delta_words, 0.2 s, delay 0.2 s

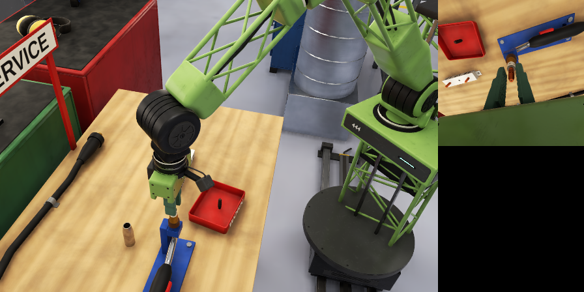R -72 673 546, 0 100 0, -26 0 -96, 19. Camera 841, 3 66 75, 100 -4 0

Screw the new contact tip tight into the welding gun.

R right 0 ccw 38
